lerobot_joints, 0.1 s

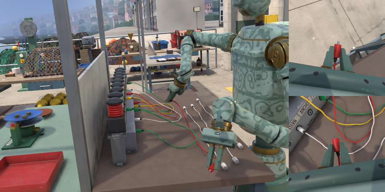R joints 113 53 -142 129 -164 92 -73, 419 -349 146, 41 -41 -81, -71 -71 -1, 16. L joints -1 19 1 130 37 -130 99, 378 389 108, 36 45 -82, 79 -62 1, 16. Torso joints 386. Base. Camera 622 1236 593, -3 -97 -25, -100 5 -7
{"right_j1.pos": 113.4, "right_j2.pos": 53.0, "right_j3.pos": -142.0, "right_j4.pos": 129.0, "right_j5.pos": -164.1, "right_j6.pos": 91.7, "right_j7.pos": -72.8, "right_grip.pos": 14, "left_j1.pos": -1.1, "left_j2.pos": 19.3, "left_j3.pos": 1.1, "left_j4.pos": 130.0, "left_j5.pos": 37.5, "left_j6.pos": -129.5, "left_j7.pos": 99.4, "left_grip.pos": 14, "t1.pos": 385.8, "forward.pos": 0.0, "left.pos": 0.0, "turn_left.pos": 0.0}

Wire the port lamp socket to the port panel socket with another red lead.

{"right_j1.pos": 113.5, "right_j2.pos": 52.7, "right_j3.pos": -141.8, "right_j4.pos": 128.7, "right_j5.pos": -163.9, "right_j6.pos": 90.5, "right_j7.pos": -73.8, "right_grip.pos": 0, "left_j1.pos": 0.1, "left_j2.pos": 18.5, "left_j3.pos": 0.1, "left_j4.pos": 130.2, "left_j5.pos": 37.8, "left_j6.pos": -130.6, "left_j7.pos": 98.8, "left_grip.pos": 0, "t1.pos": 385.9, "forward.pos": 0.0, "left.pos": 0.2, "turn_left.pos": 0.0}
